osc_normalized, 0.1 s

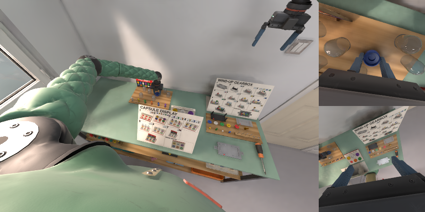R 851 -253 594, 0 0 -100, 0 -100 0, 110. L 847 341 35, 0 0 -100, 17 -99 0, 46. Base. Head 22 52. Camera 137 29 836, 56 23 -79, 37 -93 0

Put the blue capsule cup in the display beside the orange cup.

[0.000, 0.000, 0.000, 0.000, 0.000, 0.000, -1.00, -0.010, -0.014, 0.055, 0.000, 0.000, 0.000, 0.35, 0.000, 0.000, 0.000, 0.000, 0.000]
